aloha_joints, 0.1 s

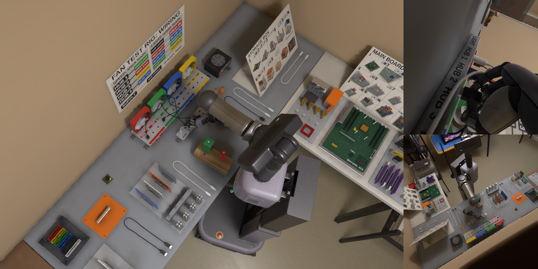R joints 92 20 -24 107 -47 99 -59, 420 -307 832, 84 -24 -48, 35 93 14, 1, tips 10 34 87, 14 57 92, 6 38 52, -9 37 47. Torso joints 826. Base. Camera 221 376 2443, 7 -36 -93, -95 -30 5
[1.602, 0.352, -0.421, 1.860, -0.819, 1.733, -1.023, 0.01, 0.010, 0.034, 0.087, 0.014, 0.057, 0.092, 0.006, 0.038, 0.052, -0.009, 0.037, 0.047, 0.826, 0.000, 0.000, 0.000]

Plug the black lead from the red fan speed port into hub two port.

[1.611, 0.374, -0.354, 1.904, -0.717, 1.695, -1.053, 0.00, 0.020, 0.059, 0.066, 0.024, 0.021, 0.062, 0.005, 0.038, 0.052, -0.009, 0.037, 0.047, 0.826, 0.000, 0.000, 0.000]
